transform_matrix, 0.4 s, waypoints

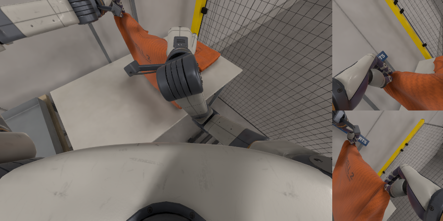R 461 -29 1266, 61 -6 -79, 79 -6 62, 0, tips 15 45 121, 18 59 126, 3 58 126, -12 51 122, -28 53 109. L 749 207 1266, 62 -13 -77, -76 15 -63, 0, tips 15 -36 124, 22 -51 126, 2 -50 126, -12 -48 122, -28 -49 109. Base. Head 0 63. Camera 113 0 1513, 45 0 -89, 0 -100 0
right matrix: 0.083 0.786 0.613 0.461 0.997 -0.062 -0.056 -0.029 -0.006 0.616 -0.788 1.266; gripper: 0.000; thumb: 0.015 0.045 0.121; index: 0.018 0.059 0.126; middle: 0.003 0.058 0.126; ring: -0.012 0.051 0.122; little: -0.028 0.053 0.109
left matrix: -0.203 -0.758 0.620 0.749 -0.979 0.154 -0.133 0.207 0.005 -0.634 -0.773 1.266; gripper: 0.000; thumb: 0.015 -0.036 0.124; index: 0.022 -0.051 0.126; middle: 0.002 -0.050 0.126; ring: -0.012 -0.048 0.122; little: -0.028 -0.049 0.109
base: 0.000 0.000 0.000
head: 0.001 1.101

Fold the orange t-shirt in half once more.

right matrix: -0.001 0.851 0.526 0.453 1.000 0.002 -0.001 -0.020 -0.002 0.526 -0.851 1.236; thumb: 0.019 0.070 0.108; index: 0.020 0.038 0.117; middle: 0.004 0.047 0.121
left matrix: -0.188 -0.785 0.591 0.740 -0.982 0.148 -0.116 0.216 0.004 -0.602 -0.798 1.234; thumb: 0.019 -0.072 0.106; index: 0.018 -0.028 0.115; middle: 0.005 -0.039 0.119; ring: -0.012 -0.047 0.121
head: 0.000 1.098
